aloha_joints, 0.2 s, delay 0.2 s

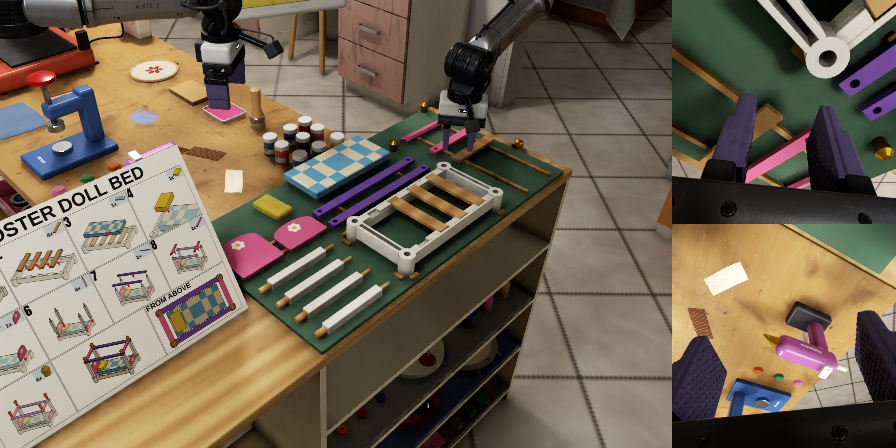R joints 93 53 -95 140 89 -87 26, 337 -193 250, 0 -1 -100, 87 -49 0, 94. L joints 79 56 -104 116 73 -72 33, 432 265 96, 0 0 -100, -51 -86 0, 39. Torso joints 411. Base. Camera 1442 -395 817, -73 28 -63, 35 94 1
[1.377, 0.976, -1.816, 2.031, 1.282, -1.263, 0.581, 0.41, 1.625, 0.926, -1.653, 2.450, 1.562, -1.526, 0.460, 1.00, 0.411, 0.000, 0.000, 0.000]

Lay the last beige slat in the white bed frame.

[1.381, 1.162, -1.851, 2.128, 1.252, -1.232, 0.200, 0.41, 1.507, 0.785, -1.728, 2.512, 1.378, -1.489, 0.432, 1.00, 0.411, 0.000, 0.000, 0.000]
